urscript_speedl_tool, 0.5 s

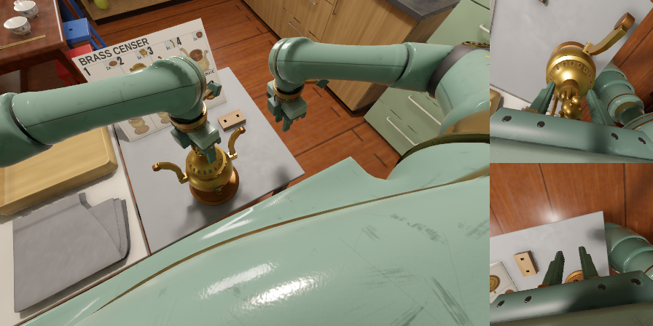R 111 468 359, 8 100 4, 47 0 -88, 28. L -106 432 246, -1 100 0, 73 1 -69, 58. Base. Camera 656, 0 90 44, 100 0 0

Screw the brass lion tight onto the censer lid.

speedl(in_tool([0.000, 0.000, 0.000, 0.00, 0.00, 0.00]), a=5) # right
rq_move(190) # right
speedl(in_tool([-0.001, -0.001, -0.002, -0.01, 0.00, -0.54]), a=5) # left
rq_move(197) # left
set_base([0.000, 0.000, 0.000])
